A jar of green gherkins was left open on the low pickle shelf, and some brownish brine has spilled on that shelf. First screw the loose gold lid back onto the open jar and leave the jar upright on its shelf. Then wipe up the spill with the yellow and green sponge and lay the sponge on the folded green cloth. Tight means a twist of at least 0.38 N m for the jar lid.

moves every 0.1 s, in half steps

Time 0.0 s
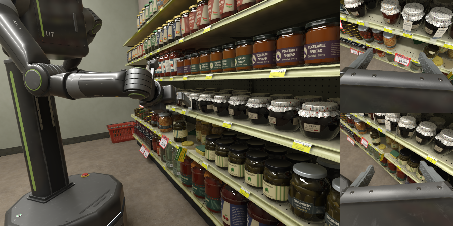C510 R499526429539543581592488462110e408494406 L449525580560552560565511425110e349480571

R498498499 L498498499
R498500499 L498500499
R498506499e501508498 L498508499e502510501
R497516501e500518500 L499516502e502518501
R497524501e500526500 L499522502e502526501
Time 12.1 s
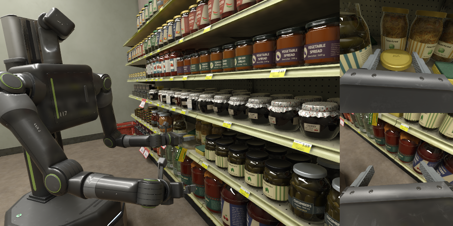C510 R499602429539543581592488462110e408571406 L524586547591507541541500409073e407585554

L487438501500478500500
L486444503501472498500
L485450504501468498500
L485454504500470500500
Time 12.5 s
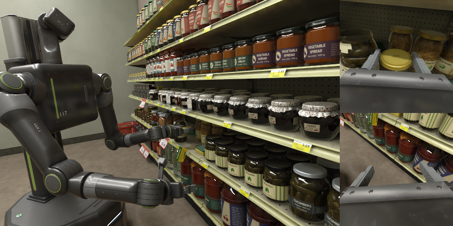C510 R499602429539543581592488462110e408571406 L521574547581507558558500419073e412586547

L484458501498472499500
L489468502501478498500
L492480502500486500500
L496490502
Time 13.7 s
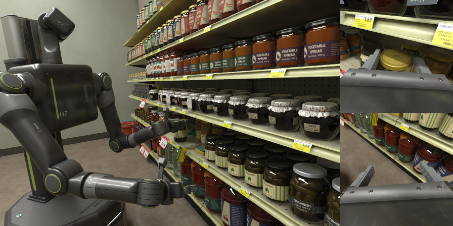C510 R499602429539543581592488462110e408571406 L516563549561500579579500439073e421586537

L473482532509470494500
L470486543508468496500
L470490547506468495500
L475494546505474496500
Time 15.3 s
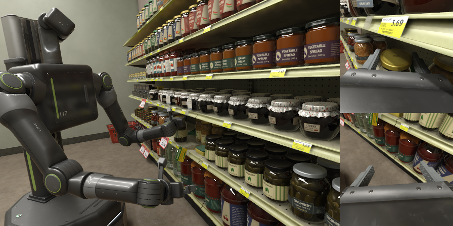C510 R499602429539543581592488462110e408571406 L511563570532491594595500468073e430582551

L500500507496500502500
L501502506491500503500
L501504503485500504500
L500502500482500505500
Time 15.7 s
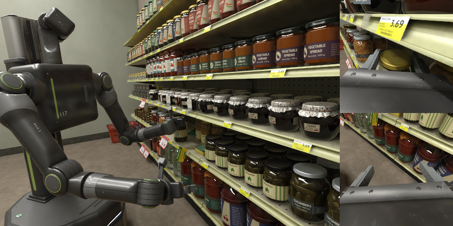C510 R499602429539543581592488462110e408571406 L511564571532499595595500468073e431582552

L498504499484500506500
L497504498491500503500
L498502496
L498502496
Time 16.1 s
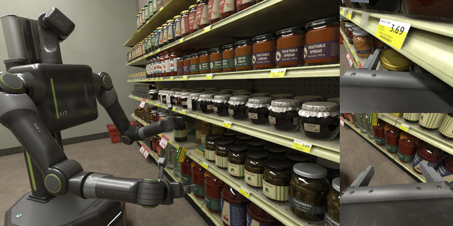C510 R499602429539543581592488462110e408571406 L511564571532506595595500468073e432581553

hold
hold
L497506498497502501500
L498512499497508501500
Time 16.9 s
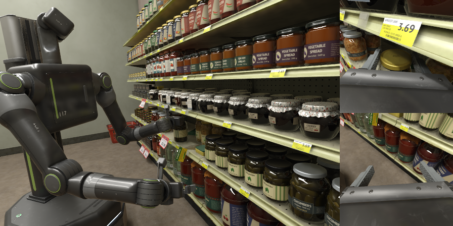C510 R499602429539543581592488462110e408571406 L511564570545504589589500455073e424582557

L498530499495536504500
L498532499494536505500
L497534501494538505500
L497534501494538505500
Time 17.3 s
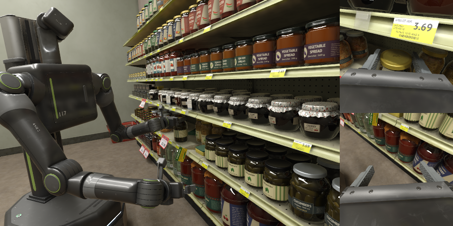C510 R499602429539542582592488462110e408571406 L512565569571502571571500429073e413580568

L496534502493536507500
L498534503492536509500
L498534503493536510500
L496536502494536508500
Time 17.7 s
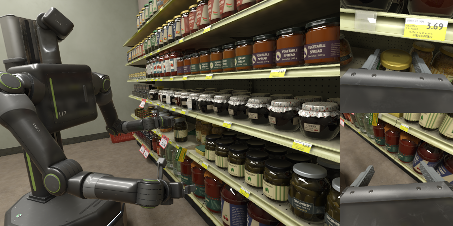C510 R499602429539542582592487462110e408571406 L513565568588502548548500412073e404571583

L495536504496536509500
L495536507495534511500
L495536507495530511500
L495534507495526511500
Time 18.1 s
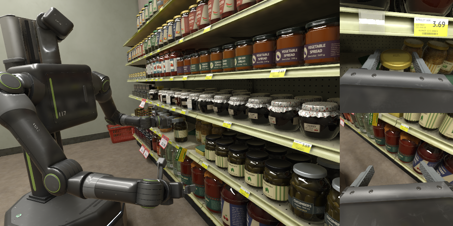C510 R499602429539542582592487462110e408571406 L513565568597502523523501403073e401558598

L495534507495520511500
L496532509495514511500
L496532509495508511500
hold
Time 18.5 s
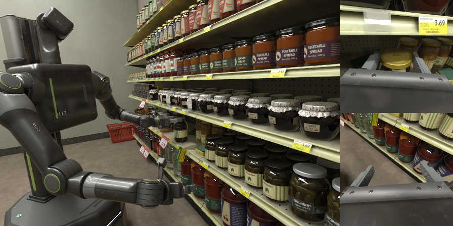C510 R499602429539542582592488462110e408571406 L513565567599502511511501401073e400551604

hold
L496532509495500511500
L496532509495506511500
L496534509496510512500
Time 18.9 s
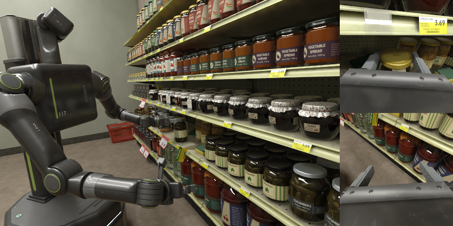C510 R499602429539542582592487462110e408571406 L513565567600502508508501400073e400549605

L496536509498514511500
L496534509498518511500
L496534509496520512500
L496534509498520513500
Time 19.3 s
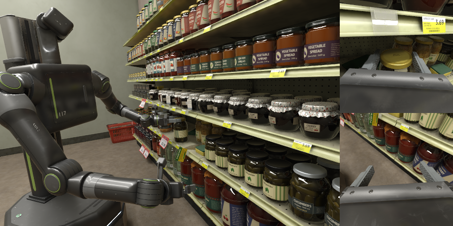C510 R499602429539542582592487462110e408571406 L513565567600501495495501400073e401542609

L496536509499520512500
L496534509499518512500
L495534511501518513500
L496534509501516513500
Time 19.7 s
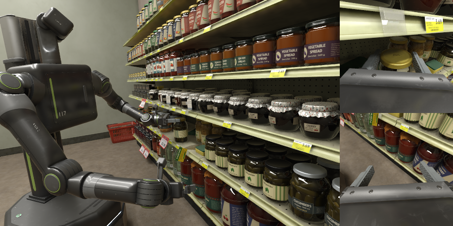C510 R499602429539542582592487462110e408571406 L513565566598501481481501402073e403534613

L496534509501516513500
L496536509501516513500
L498536511501516513500
L498534511503516514500
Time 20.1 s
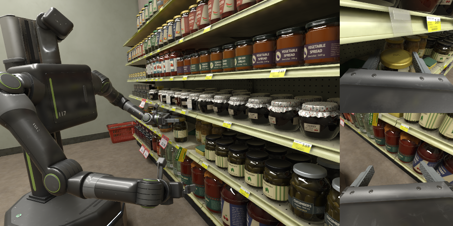C510 R499602429539542582592487462110e408571406 L512565566595501469469500405073e405530615

L498536511504516512500
L498534511504516512500
L498534511504516512500
L496536509505514511500
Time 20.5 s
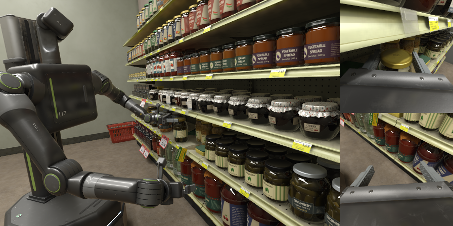C510 R499602429539542582592487462110e408571406 L512566566591501459459500409073e407526616

L496536509506514512500
L498536511505514513500
L498534511506508512500
L498534511506502512500
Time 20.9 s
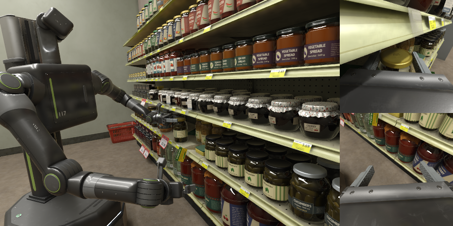C510 R499602429539542582592487462110e408571406 L512566566586501449449500414073e409525616

hold
hold
L498532511504500508500
L497528508503500507500
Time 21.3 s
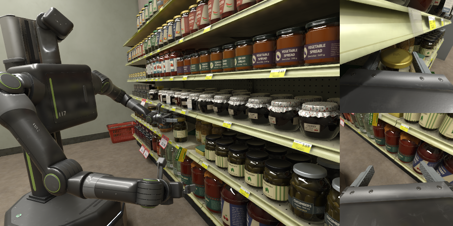C510 R499602429539542582592487462110e408571406 L512566566586500449449500414073e409525616

L498524506501500506500
L498520503502500504500
L498516503502500504500
L498512503
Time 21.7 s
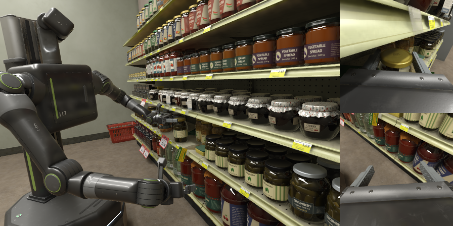C510 R499602429539543581592488462110e408571406 L512566566586499448448500414073e409525616

L498508503502498504500
L498504503
L498500503
L498498503
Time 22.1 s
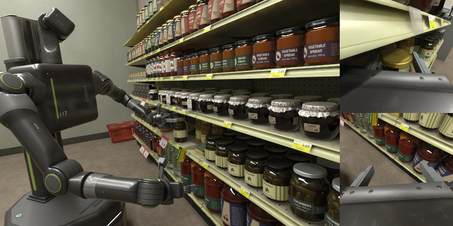C510 R499602429539543581592488462110e408571406 L512566566586500449449500414073e409524617

L497498501501500503500
hold
hold
L498494499
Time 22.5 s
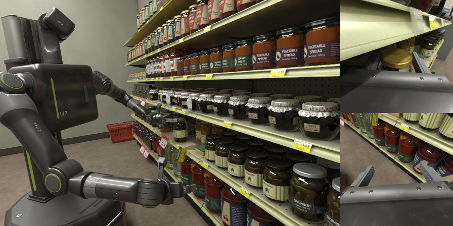C510 R499602429539543581592488462110e408571406 L512566566586500449449500414073e409524617

L498492499
L498488499
L497484498
L498478496
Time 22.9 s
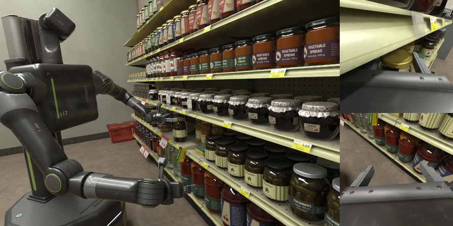C510 R499602429539543581592488462110e408571406 L512565567586502449449500414073e410520618

L498478496
L498482499
L498486499
L498488499
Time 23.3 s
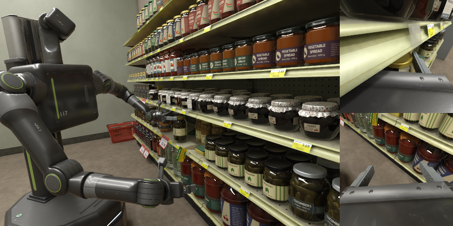C510 R499602429539543581592488462110e408571406 L512563566586502449449500414073e412517618

hold
L497488498
hold
hold
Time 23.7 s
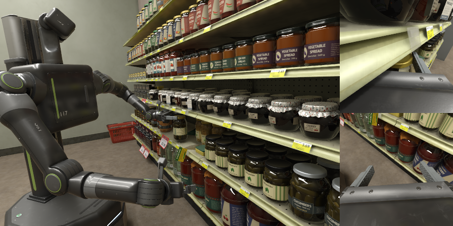C510 R499602429539543581592488462110e408571406 L512562566586502449449500414073e412516618

L497492501499500497500
hold
L497492498
L491494496499498497500
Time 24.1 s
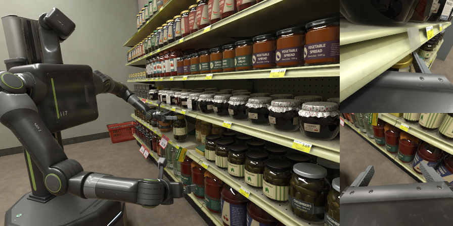C510 R499602429539543581592488462110e408571406 L512562566586502449449500414073e412516618

L483492493
L475492490498494499500
L469492486498492499500
L459492482499490497500
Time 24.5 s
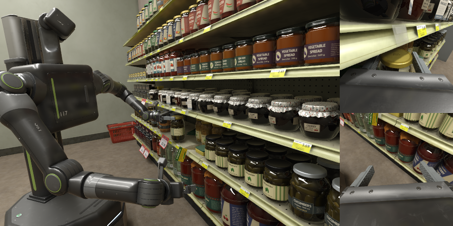C510 R499602429539543581592488462110e408571406 L507562564588501453453500412073e409515619

L449490479499490497500
L442490475498488499500
L441490469498490499500
L443488463499492497500
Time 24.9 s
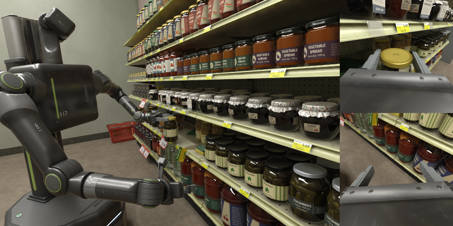C510 R499602429539543581592488462110e408571406 L496561559592502461461499408073e400517619

L449488455499498497500
R500496500 L457488443499506497500
R500492500503500499500 L463486433499512497500
R499488502504500501500 L469484425499518497500
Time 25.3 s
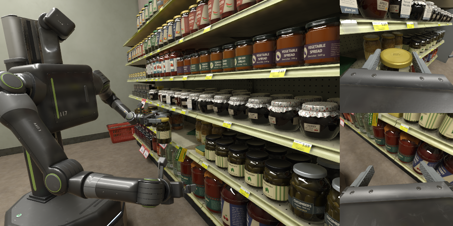C510 R499601430539542582592488462110e408571406 L486560548591501459459500409073e388526615

R501484503504500501500 L475484417499524497500
R501480503506500499500 L482484410499528497500
R501478503508500498500 L484484407498530499500
R501476503509500501500 L487484406498532499500
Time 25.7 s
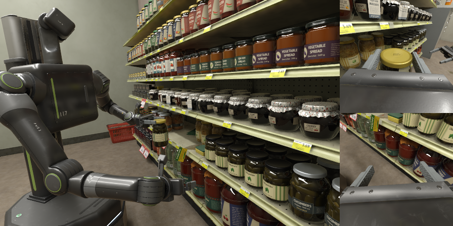C510 R500598430539539583592490462110e408570405 L482558529582501442442500418073e385539609

R502474504509500501500 L491484407499530497500
R502474504510500500500 L499486407501528498500
R501474503510500500500 L506488407498524499500
R501474503507500500500 L516488406498522499500
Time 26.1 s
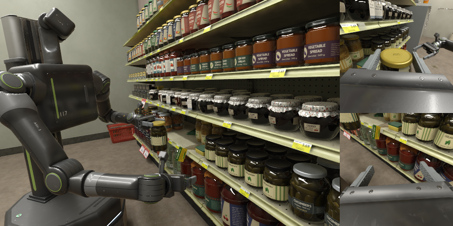C510 R500592431539533586592493461110e409570405 L481557509569501427427500431073e388557597

R501474503507502500500 L525490408498520499500
R502474504510502500500 L534494409499518497500
R502474504510500500500 L541496409498516499500
R502472504509500501500 L545496410498514499500
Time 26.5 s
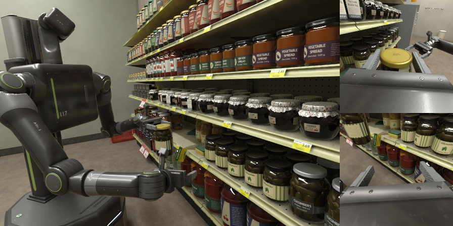C510 R501587432540528588591496460110e409570405 L489557490558501419419500442073e399577574

R501474503509500501500 L545496410498514499500
R501476503508500498500 L545498410498514499500
R499478502506500499500 L545498410498512499500
R499482502506500499500 L545498410498512499500
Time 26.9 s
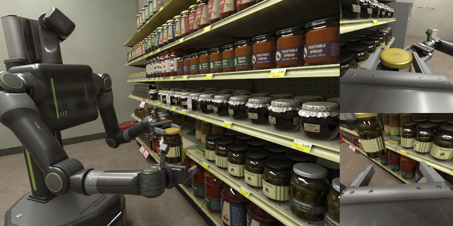C510 R502582432540523589591499460110e410569404 L499558470550501414414501450073e412585551

R499486502504500501500 L542496417499512502500
L538496427499510502500
R499494502503500499500 L530494438498508499500
L524494451498508499500
